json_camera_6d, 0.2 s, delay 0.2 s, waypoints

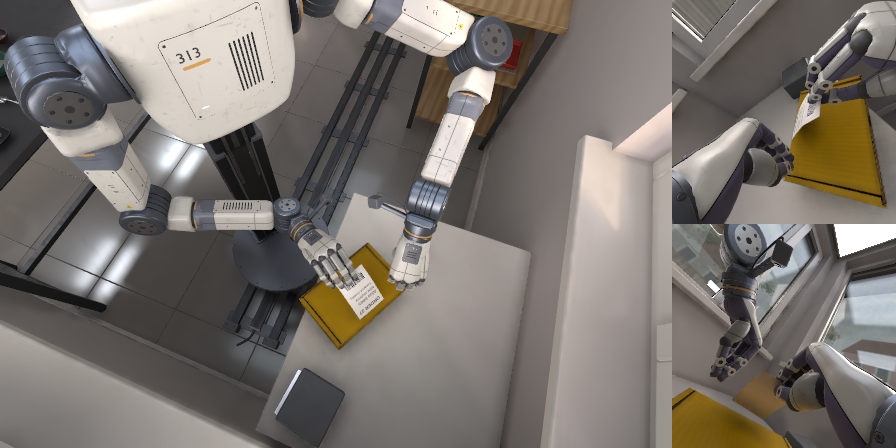R 31 120 774, 58 81 11, 27 -7 -96, 0, tips 15 41 124, 21 53 126, 4 52 126, -13 49 121, -28 49 109. L 140 122 811, -1 44 90, 26 -87 42, 0, tips 15 -42 124, 21 -52 126, 4 -50 125, -13 -50 122, -28 -53 109. Base. Camera 923, 0 -41 -91
{"right": {"position": [0.031, 0.120, 0.774], "rotation": [0.769, -0.585, 0.258, 0.271, -0.067, -0.960], "gripper": 0.000, "thumb": [0.015, 0.041, 0.124], "index": [0.021, 0.053, 0.126], "middle": [0.004, 0.052, 0.126], "ring": [-0.013, 0.049, 0.121], "little": [-0.028, 0.049, 0.109]}, "left": {"position": [0.140, 0.122, 0.811], "rotation": [-0.967, -0.235, 0.102, 0.256, -0.869, 0.423], "gripper": 0.000, "thumb": [0.015, -0.042, 0.124], "index": [0.021, -0.052, 0.126], "middle": [0.004, -0.050, 0.125], "ring": [-0.013, -0.050, 0.122], "little": [-0.028, -0.053, 0.109]}, "base": [0.000, 0.000, 0.000]}

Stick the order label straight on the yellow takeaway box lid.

{"right": {"position": [0.031, 0.121, 0.782], "rotation": [0.748, -0.584, 0.317, 0.316, -0.107, -0.943], "gripper": 0.000, "thumb": [0.017, 0.049, 0.121], "index": [0.021, 0.048, 0.124], "middle": [0.004, 0.049, 0.125], "ring": [-0.013, 0.049, 0.121], "little": [-0.028, 0.049, 0.109]}, "left": {"position": [0.121, 0.137, 0.809], "rotation": [-0.970, -0.224, 0.092, 0.242, -0.872, 0.425], "gripper": 0.000, "thumb": [0.015, -0.046, 0.123], "index": [0.021, -0.049, 0.124], "middle": [0.004, -0.048, 0.124], "ring": [-0.013, -0.050, 0.122], "little": [-0.028, -0.053, 0.109]}, "base": [0.000, 0.000, 0.000]}
